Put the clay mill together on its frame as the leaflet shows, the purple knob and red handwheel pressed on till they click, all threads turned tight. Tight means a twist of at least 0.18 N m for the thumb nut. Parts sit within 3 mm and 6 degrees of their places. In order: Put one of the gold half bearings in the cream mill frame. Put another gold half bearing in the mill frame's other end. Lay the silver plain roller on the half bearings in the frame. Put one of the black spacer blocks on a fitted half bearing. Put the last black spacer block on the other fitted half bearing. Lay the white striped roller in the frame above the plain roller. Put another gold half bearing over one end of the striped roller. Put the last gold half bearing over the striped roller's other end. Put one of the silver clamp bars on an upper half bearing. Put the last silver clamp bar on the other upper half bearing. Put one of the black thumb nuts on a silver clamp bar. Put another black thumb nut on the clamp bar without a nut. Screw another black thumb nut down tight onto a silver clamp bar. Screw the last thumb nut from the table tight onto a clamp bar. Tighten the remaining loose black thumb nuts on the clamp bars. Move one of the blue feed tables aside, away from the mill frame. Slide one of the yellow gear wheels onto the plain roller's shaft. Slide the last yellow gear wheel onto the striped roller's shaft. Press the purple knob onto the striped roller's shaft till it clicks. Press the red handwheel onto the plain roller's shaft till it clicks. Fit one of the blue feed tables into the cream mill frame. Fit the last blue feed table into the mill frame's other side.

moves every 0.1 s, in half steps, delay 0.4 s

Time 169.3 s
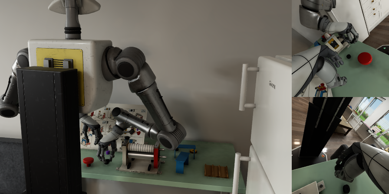C512 R455654604497600499411497454017t516533634i526567635m507566635r489545562e533605552 L429649639501600499409501541039t514477634i526422635m507421635r489456572e324593625

R592448502498526499500t501517495e553456451 L541536465498518499500
R594460523497528501500t501517495 L520532479500510500500
R594472544500530500500t501517495 L506528492
R593478555500530500500t501517495 L499518497
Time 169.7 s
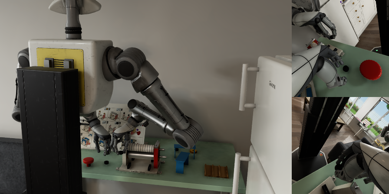C512 R471642600496600500405497470016t516534633i526567635m506566635r489546560e544599542 L442658628502600498420502560040t514477634i526421635m507421635r489456572e337599628

R591480556500528500500t501517495
R590480553498528499500t501517494
R586480551500528500500t501517494
R573484542501522498500t501517494 L498498499
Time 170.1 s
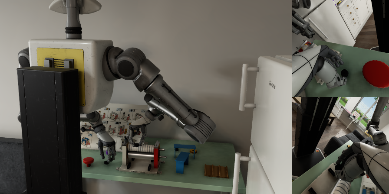C512 R491635606496600500401496491016t516534634i526567635m506566635r489547560e554590534 L447665624502600498424502565040t514477634i526421635m507421635r489456572e345602627

R554490531501516498500t500517495
R533502520501512498500t500517495
R517512511t500517495e494510503
R505510503501502498500t500517495
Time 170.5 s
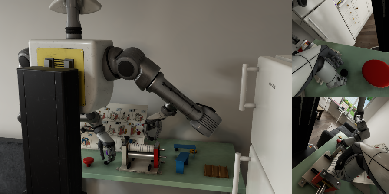C512 R511631618495600500401495511016t516534633i526567635m506566635r489547560e560583534 L447665624502600498424503565040t514477634i526421635m507421635r489456572e345603627

Rt500517494
Rt500517494
Rt500517494
Rt500517495
